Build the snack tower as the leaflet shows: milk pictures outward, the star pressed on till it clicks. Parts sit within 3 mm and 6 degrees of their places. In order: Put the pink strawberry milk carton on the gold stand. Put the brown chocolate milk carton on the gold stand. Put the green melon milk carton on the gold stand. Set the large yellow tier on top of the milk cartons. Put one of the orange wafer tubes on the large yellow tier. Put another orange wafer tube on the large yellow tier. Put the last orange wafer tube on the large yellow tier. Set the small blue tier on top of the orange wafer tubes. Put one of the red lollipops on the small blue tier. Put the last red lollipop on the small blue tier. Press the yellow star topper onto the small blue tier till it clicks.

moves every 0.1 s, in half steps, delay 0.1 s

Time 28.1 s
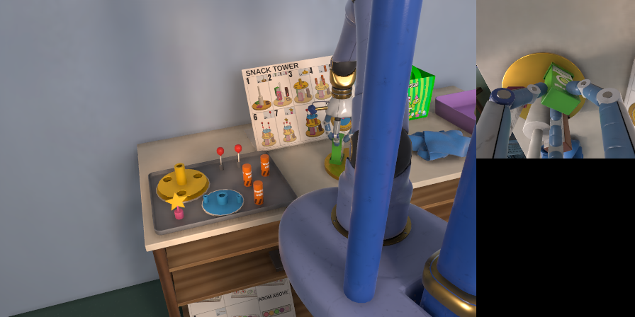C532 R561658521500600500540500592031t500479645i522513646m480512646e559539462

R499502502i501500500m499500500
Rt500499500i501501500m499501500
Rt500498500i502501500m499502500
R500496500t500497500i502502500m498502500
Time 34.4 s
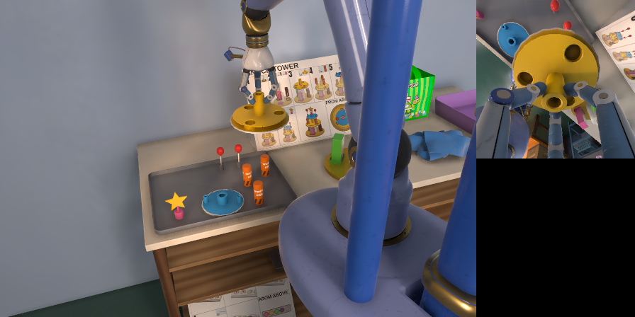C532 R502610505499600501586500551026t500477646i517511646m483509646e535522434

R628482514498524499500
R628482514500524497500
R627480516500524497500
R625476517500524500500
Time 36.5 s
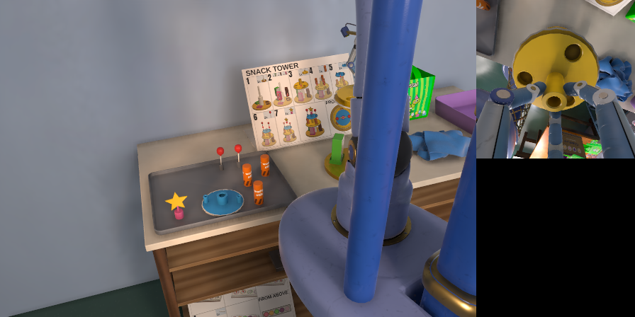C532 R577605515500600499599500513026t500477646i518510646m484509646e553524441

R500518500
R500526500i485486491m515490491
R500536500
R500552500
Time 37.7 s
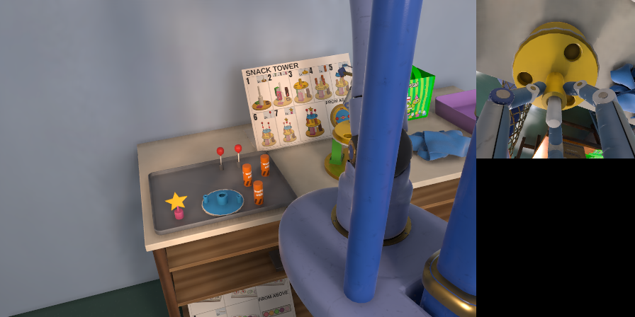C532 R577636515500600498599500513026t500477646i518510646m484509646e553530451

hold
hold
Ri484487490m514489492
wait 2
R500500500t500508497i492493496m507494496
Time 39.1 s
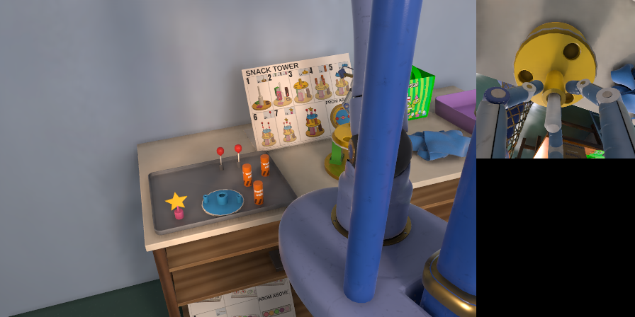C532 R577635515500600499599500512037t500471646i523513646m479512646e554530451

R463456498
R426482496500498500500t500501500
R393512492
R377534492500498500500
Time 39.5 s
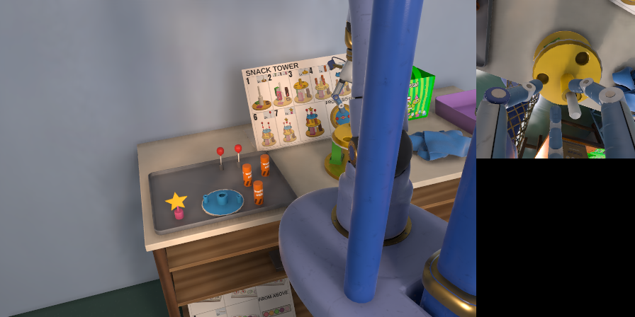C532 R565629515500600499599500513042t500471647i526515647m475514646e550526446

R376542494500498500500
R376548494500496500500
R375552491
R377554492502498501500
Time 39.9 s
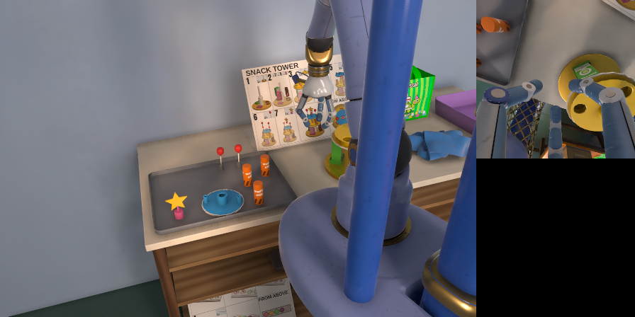C532 R539638513501600499599499515043t500471647i526515647m475514646e541528447

R379554493502498501500
R381556493502498501500
R387558493502498501500
R409548495
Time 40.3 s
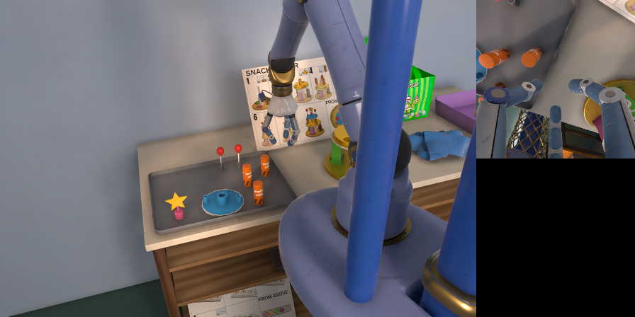C532 R513650511501600499599499516043t500471647i526515647m475514646e529533451

R436534496502498501500
R467516499
R490504500
hold
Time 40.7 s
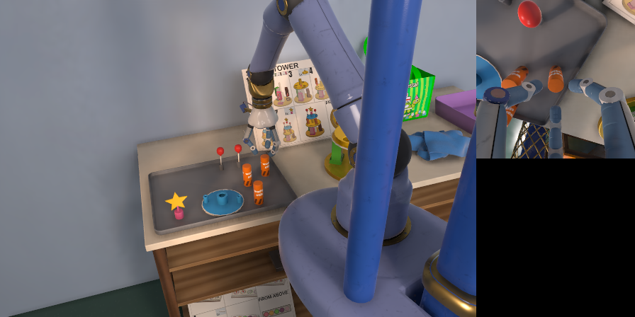C532 R501657511501600500598499517043t500471647i526515647m475514646e520539454

hold
R500500500
hold
R500510500t500505500i495498500m504498500
R500526503
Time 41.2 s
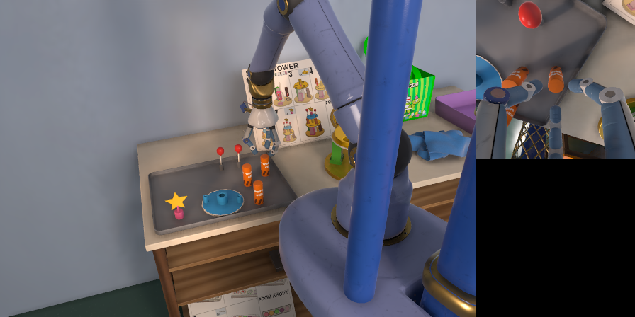C532 R501657511500600500598500517042t500471647i526515647m475514646e520539454

R499536504t500505500i495497500m504498500
R500536503t500505500i495497500m504498500
R500528500t500505500i495497500m504498500
R500516500t500505500i495497500m504498500
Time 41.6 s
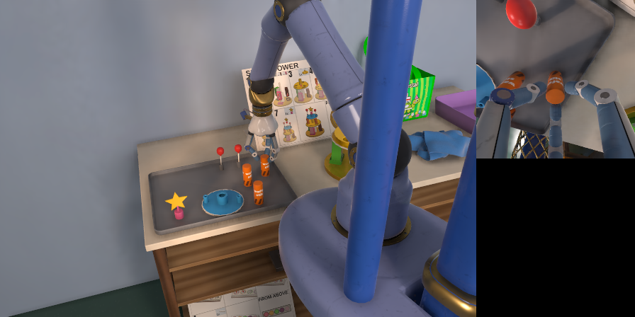C532 R501664511500600500598500517030t500478647i520511647m480512646e519542457

R500506500t500505500i495497500m504497500
Rt500501500i499499500m504497500
Rt500503498i495497497m504497498
Rt500508496i489494494m509495495
Rt500512495i485492492m513493493
Rt500511495m513493493
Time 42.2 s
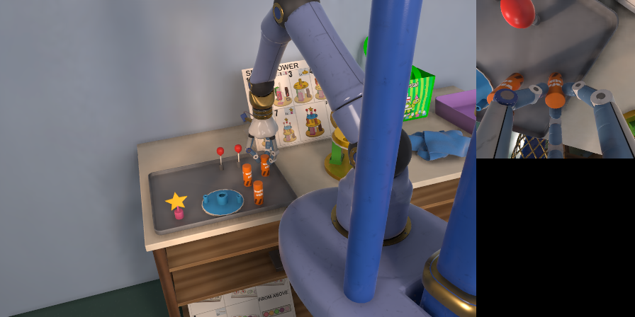C532 R501665511500600500598500517023t500481646i516509647m483510646e518543458

hold
hold
R503492500
R507478498
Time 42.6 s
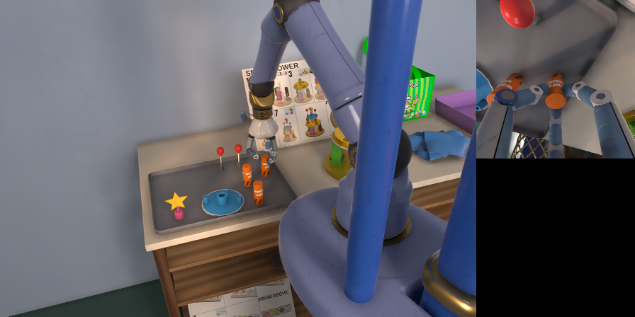C532 R501665511500600500598500517021t500482646i516510646m483510646e518543458

R528458494
R561438488
R587426486
R602424486
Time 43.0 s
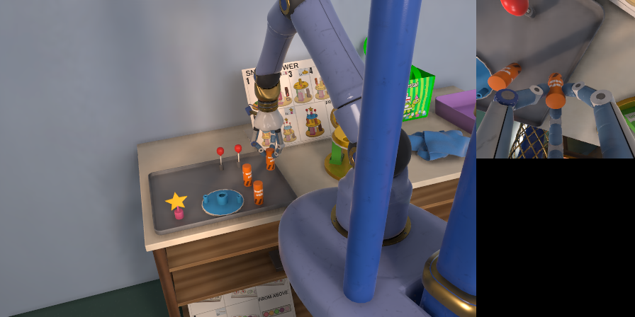C532 R507657510500600501598500518021t500482646i516510646m483510646e523537454

R611428488
R616430491
R619434494
R619436497
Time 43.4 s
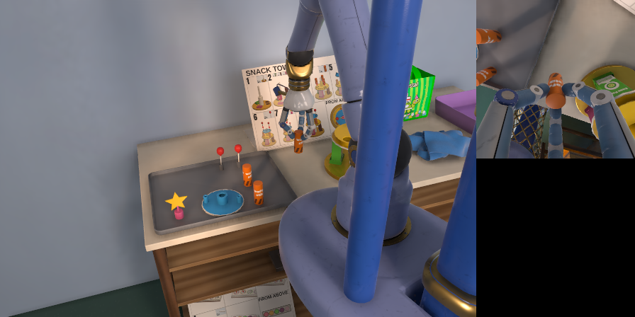C532 R530642508500600501598500517021t500482646i516510646m483510646e536527445

R619444500i487491493
R618456501
R598478500
R565508499
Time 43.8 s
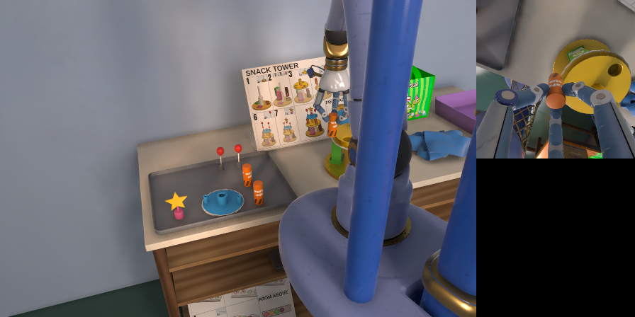C532 R555630507500600501598500518021t500482646i516509646m483510646e546523439

R533520501
hold
R503502500500500500500
hold
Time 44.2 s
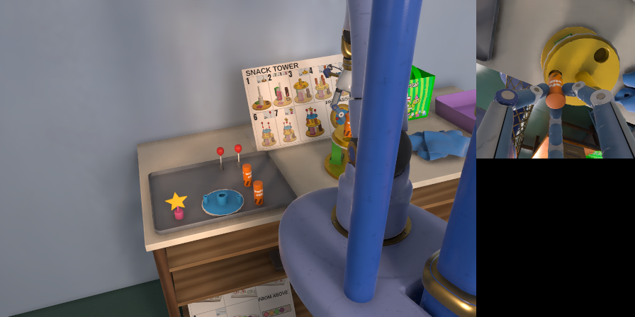C532 R565632507500600500598500517021t500482646i516509646m483510646e549524441

hold
R497506500
R497512500
R499518502e506504508
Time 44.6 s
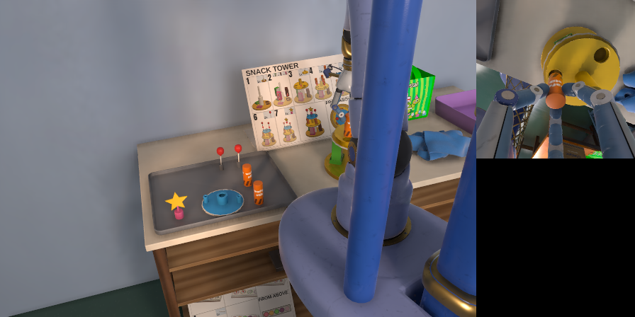C532 R565632507500600500598500517021t500482646i516509646m483510646e549524442

R500520500
R501522498
R500520500
R500512500
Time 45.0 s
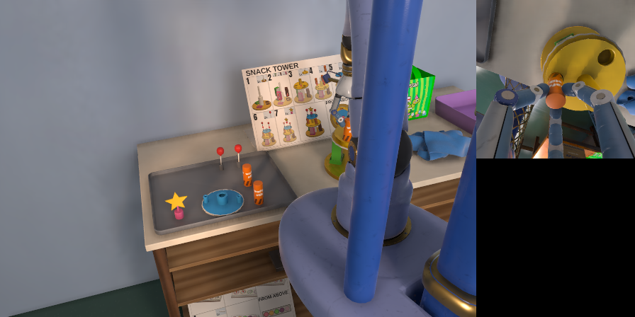C532 R564637507500600500598500517021t500482646i516509646m483510646e549525444

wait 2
R500500500
Rt500507497i490493495m510495496
Rt500502499i496498499m503498499
R503502500t500499500i501500500m499500500
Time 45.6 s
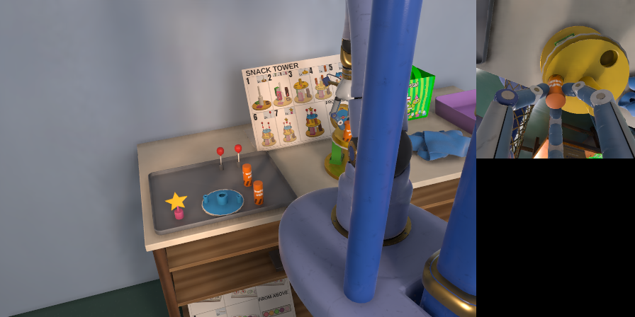C532 R564638507500600500598500517022t500481646i516509646m483510646e549526445

Rt500499500i501501500m499501500
Rt500499500i502501500m499501500
Rt500498500i502501500m498501500
R500496500t500494500i506503500m495503500
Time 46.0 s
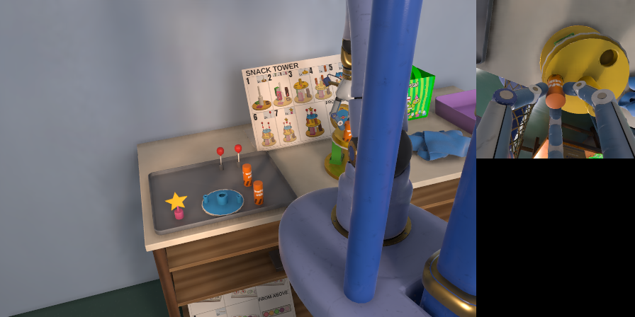C532 R565638507500600500598500517026t500479646i518510647m482511646e550526445

R500478500t500492500i507504500m493504500
R497462500t500493500
R477456497
R451464493500498500500
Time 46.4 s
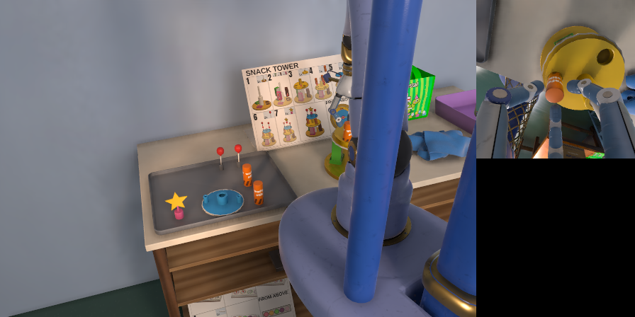C532 R565634507500600500598500518040t500472646i524514647m476514646e549524442

R415488490500494500500
R388514485498492499500
R375532485498492499500
R373542484500492500500
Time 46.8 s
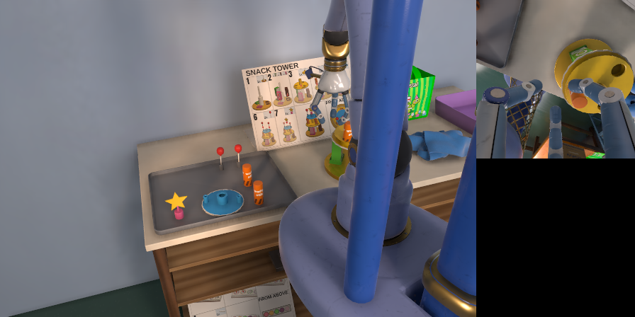C532 R548631505501600500598499521043t500470646i525514647m474515646e545523438

R375546485502492501500
R376548487500490503500
R378550488499490502500
R380552489500492500500
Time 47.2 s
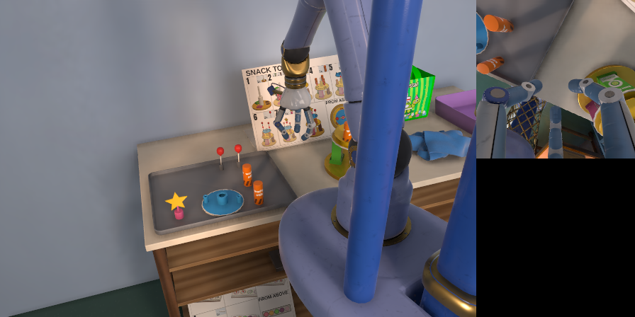C532 R521641502501600500596499527043t500470646i525514647m474515646e535526441

R381556488502492501500
R385554489502492501500
R407544491500494503500
R433532494
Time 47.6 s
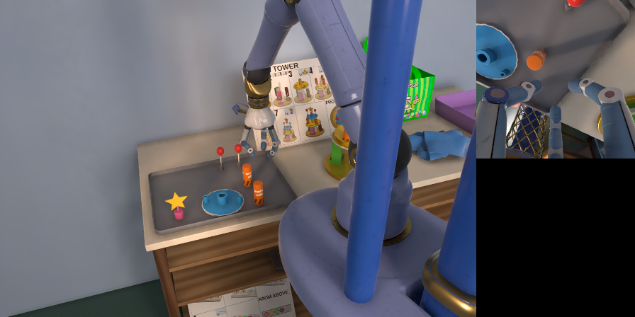C532 R496653499502600500594498533043t500470646i525514647m474515646e521533447

R466516498
hold
hold
R502498501
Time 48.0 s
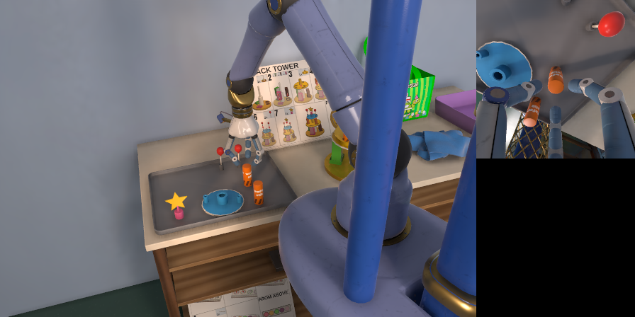C532 R486657498501600500594499534043t500470646i525514647m474515646e515537448

hold
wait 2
R500498503
hold
R500500500
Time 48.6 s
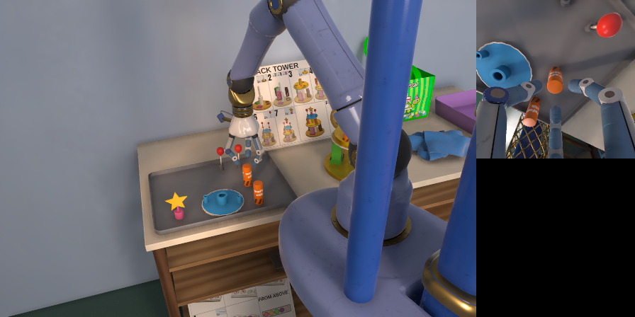C532 R486657499500600500594500534043t500470646i525514647m474515646e516537449

hold
hold
R500516500t500505500i495497499m504498500
R498534499501500498500
R498538499i495497500m504498500
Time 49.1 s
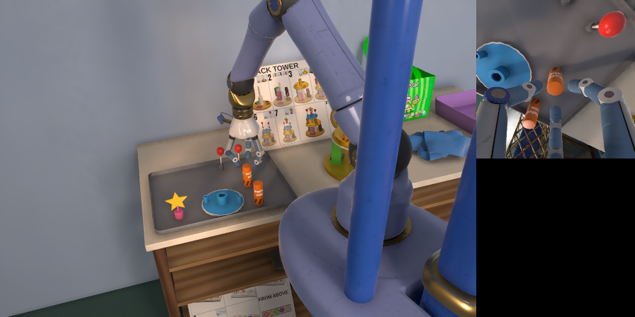C532 R486659499500600500594500534039t500473646i524513647m476514647e515538449

R500530500t500505500i496498500m504498500
R500520500i496498500m504498500
R500510500t500504500i495498500m504498500
R500504500t500505500i496498500m504497500
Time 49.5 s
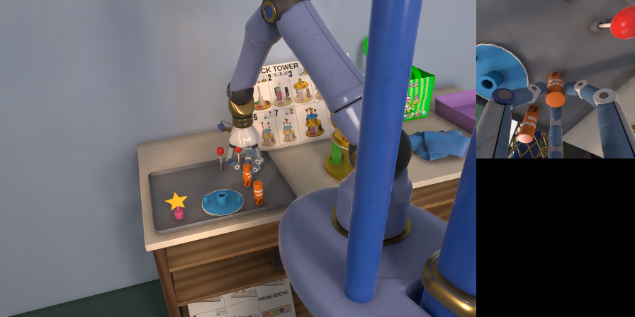C532 R486665499501600500594499534028t500478646i518510647m480512647e512541452

Ri496498500m504497500
Rt500500499i498499499m501499499
Rt500504498i493496497m506496497
Rt500508496i488493493m511494494
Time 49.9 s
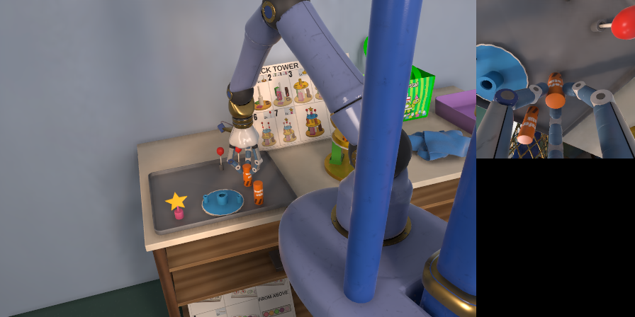C532 R486665499501600501594499534024t500480647i517510647m482510647e512541452

Rt500511495i486492492m514493493
hold
R503496500t500510496i487493494
R507484504
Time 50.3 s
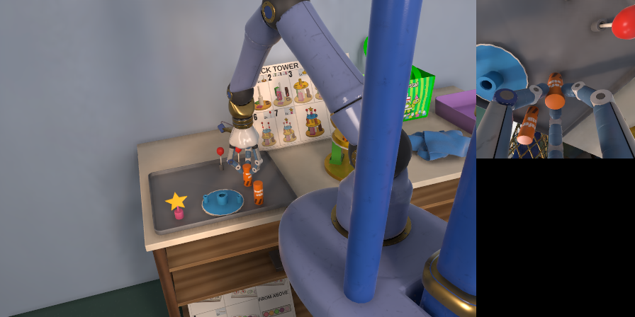C532 R486665499501600501594499534021t500481646i515509646m483510646e512541452

R517468511
R543454533e542478503
R573446552
R593446566
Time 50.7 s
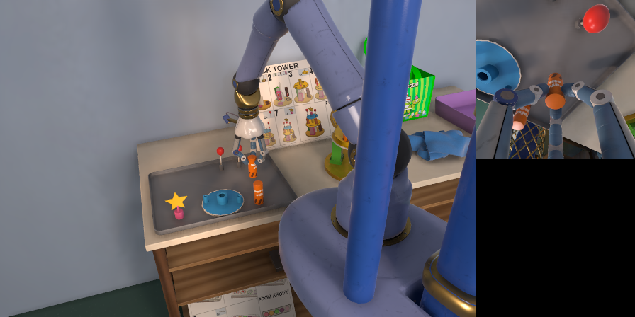C532 R493658503501600501594499534022t500481646i516509646m483510646e517538451

R599448568
R604450565
R610450559
R613450549500500500500
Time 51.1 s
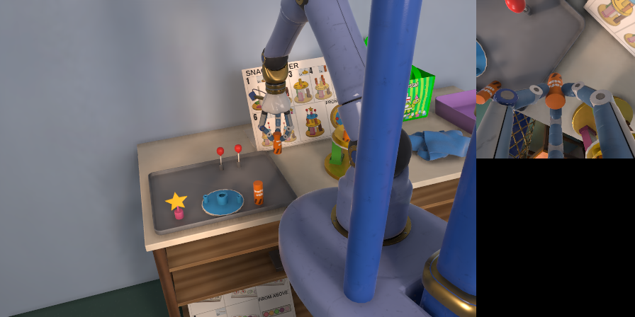C532 R514647518501600501594499534021t500481646i516509646m483510646e529535454

R615450540
R620450531
R622450525
R623450518
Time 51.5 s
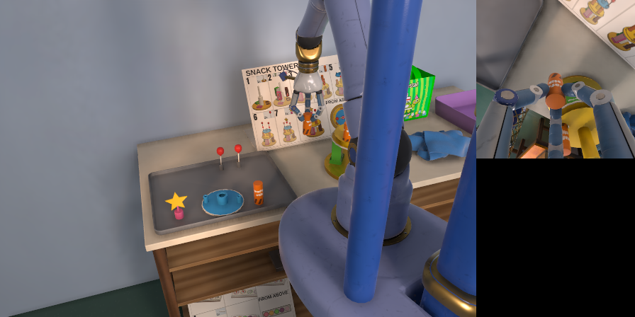C532 R540636526500600501594500534021t500481646i516509646m483510646e540533455

R622454515
R619468512
R612486512
R579510508
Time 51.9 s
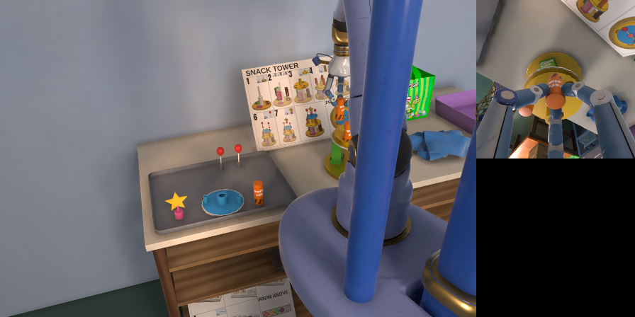C532 R566628529500600501594500534021t500481646i516509646m483510646e550532455

R546528504
R517524501
hold
hold
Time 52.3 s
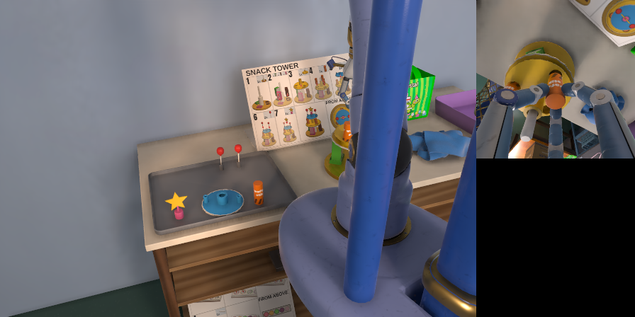C532 R574632530501600500594499534021t500481646i516509646m483510646e555535458

R500500500
hold
hold
R502506501
R502514501
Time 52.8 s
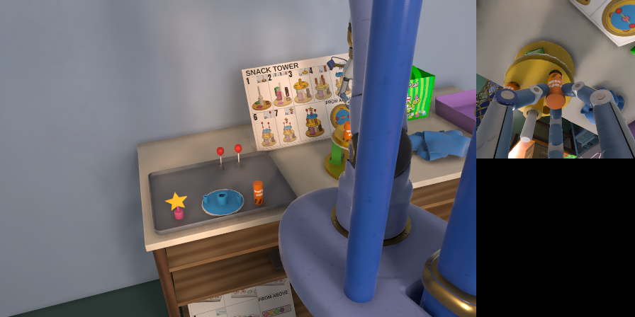C532 R574632530501600500594499534021t500481646i516509646m483510646e555535458

R502518501499498502500
R500518500
R500522500500500500500
R500522500t500509496i486493493m512492494
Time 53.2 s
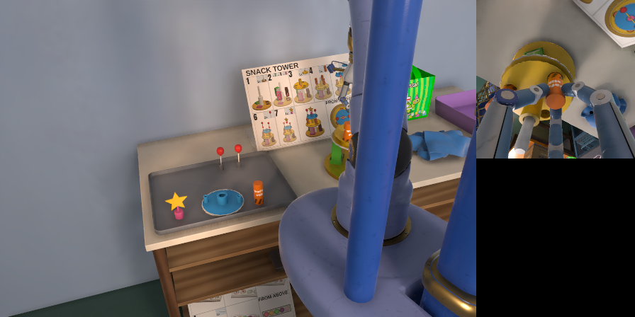C532 R575636530500600500594500535021t500481646i516509646m483510646e556536460

R500514500
hold
hold
hold
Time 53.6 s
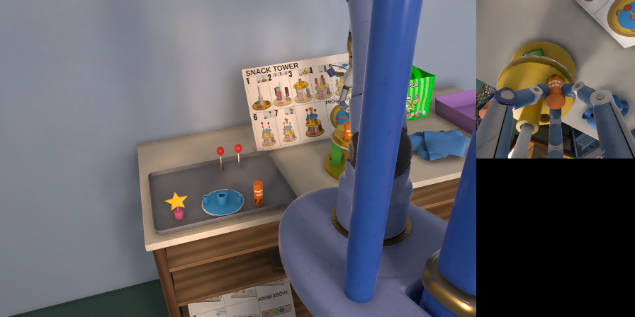C532 R575638530500600500594500535021t500481646i515509646m483510646e556537461

Rt500507497i490495495m510494495
R500500500t500502499i496498498m503498498
Rt500499500i501500500m499500500
Rt500499500i501501500m499501500
Rt500498500i502501500m499501500
R500498500t500498500i502501500m498501500
R500484500t500494500i506504500m495503500
R498468499t500492500i508505500m494504500
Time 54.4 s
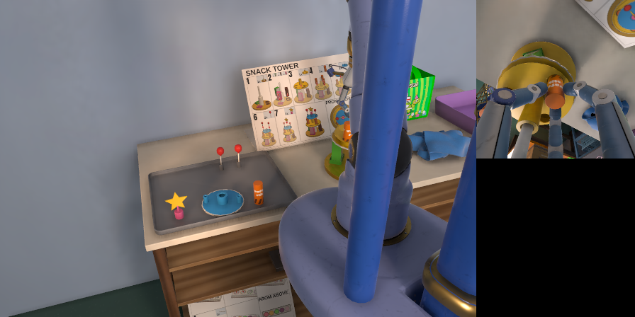C532 R575638530500600500594500535028t500478646i518511647m480511646e555537461

R491446498500494500500i507504500
R478434495500488500500
R446450490500472500500
R416478483500456500500
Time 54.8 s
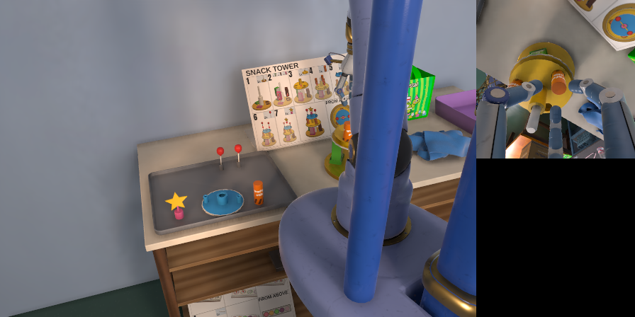C532 R571627529501600501591499541043t500471646i525515647m475515646e554533456

R398508479498444499500
R394526475497436500500e482490488
R396536469499434502500
R400540462499436502500
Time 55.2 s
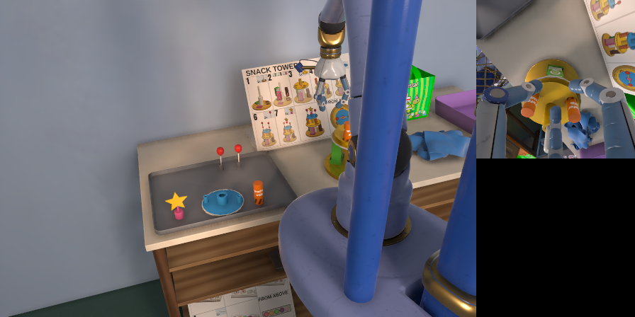C532 R550629524501600500566499575043t500470646i526515647m475515646e549530452

R401540450499436502500
R408540442500434500500
R414540435502434501500
R419540428499436502500
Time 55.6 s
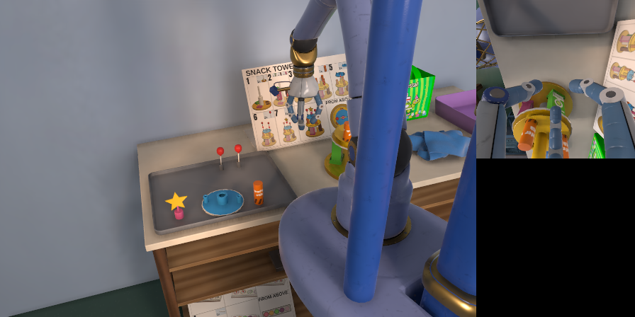C532 R529638513501600501523499597043t500470646i526515647m475515646e545528449

R423538424499436502500
R425538421499434502500
R428538418499434502500
R429538416499436502500
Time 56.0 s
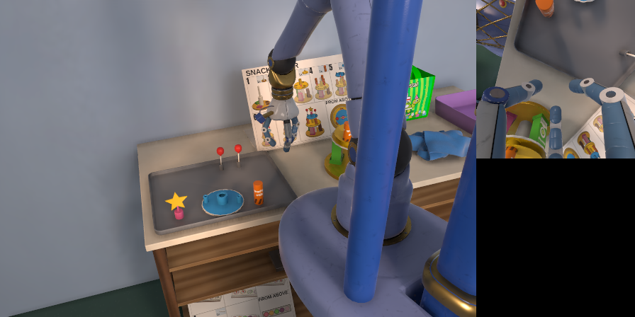C532 R513647497500600501474499597043t500470646i526515647m475515646e540527446

R429538416500442500500
R432536419500450500500
R445530434499468502500
R461522453499486502500
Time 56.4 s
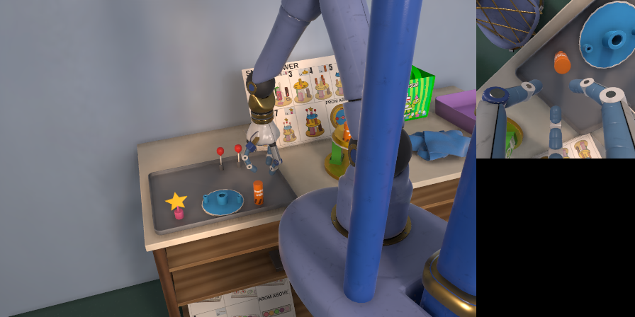C532 R498655479501600501438500578043t500470646i526515647m475515646e533527444

R480510474
hold
R500500500
hold
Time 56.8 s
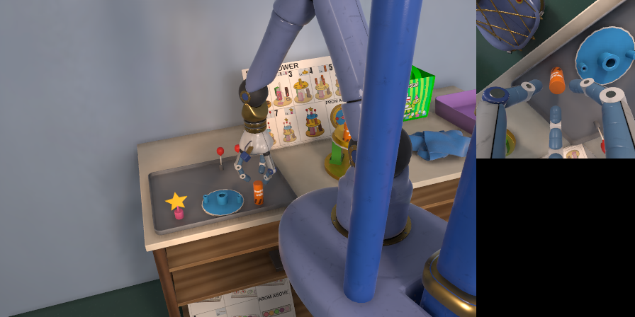C532 R494657474500600501436499577043t500470646i526515647m475515646e530528443

hold
hold
R499516502t500504500i496497500m504498500
R497534503
R497538503t500504500i496497500
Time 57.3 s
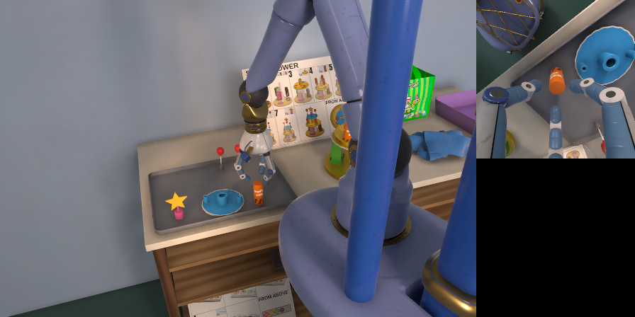C532 R494658475500600501436499577042t500471646i525515647m475515646e529528444

R499532502t500504500i496498500m503498500
R500520500t500504500i496498500m503498500
R500510500t500504500i496498500m503498500
R500504500500500500500t500504500i495497500m504498500
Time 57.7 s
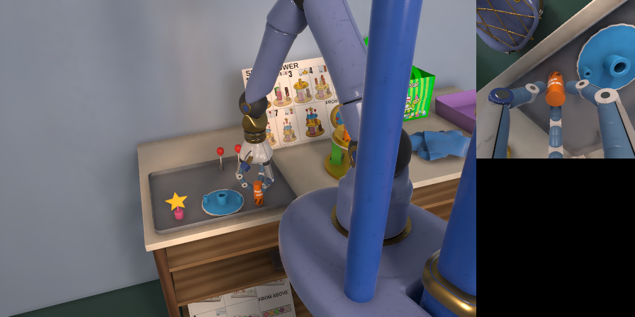C532 R494665475500600500436500577031t500477646i520512647m479512646e526532449

Rt500504500m504498500
Rt500504501i495497500
Rt500501500i498499499m501499500
Rt500504498i493496496m506496497
